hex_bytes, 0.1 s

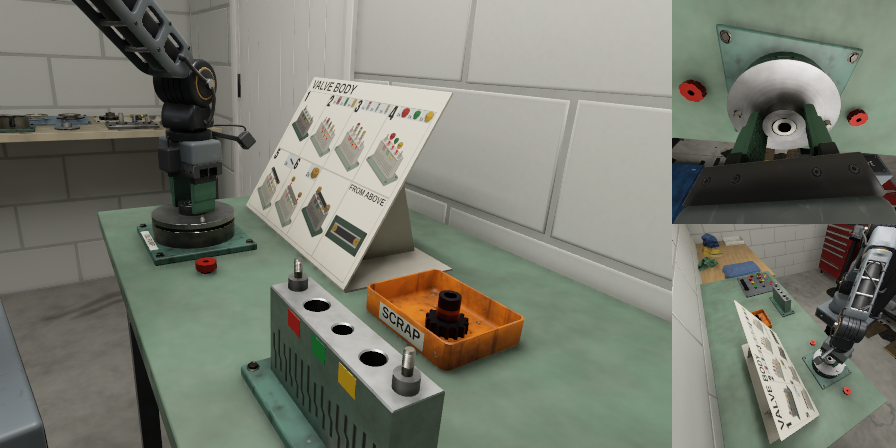R -225 228 747, 1 100 0, 76 -1 -65, 47. Camera 297, 1 33 95, 100 -4 0

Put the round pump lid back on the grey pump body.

8027FF815800800800A38
